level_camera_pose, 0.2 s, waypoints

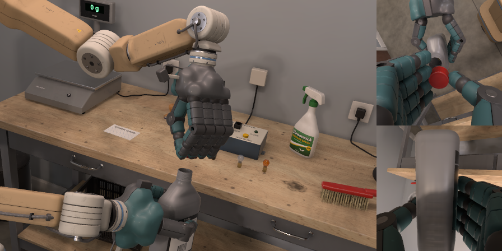R 35 614 748, 66 47 59, -71 14 69, 51, tips 0 -39 180, 43 37 183, 14 37 183, -14 37 183, -43 37 183. L 51 453 812, -5 94 -34, -62 24 75, 28, tips 0 29 180, 43 -24 183, 14 -24 183, -14 -25 183, -43 -24 183. Camera 795, 5 45 89, 99 -10 0
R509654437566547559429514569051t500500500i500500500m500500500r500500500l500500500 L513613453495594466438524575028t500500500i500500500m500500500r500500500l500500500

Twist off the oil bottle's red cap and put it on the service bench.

R509653437566547559429514569036t500521495i500490498m500490498r500490498l500488498 L515614465495593465437525573013t500476491i500511496m500511496r500511496l500511496
